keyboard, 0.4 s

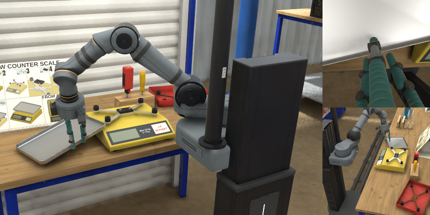R -303 697 1372, 2 97 26, 21 -25 94, 40. Base. Camera 768, 1 37 93, 100 -3 0

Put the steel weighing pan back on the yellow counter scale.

> d2 f10 w1
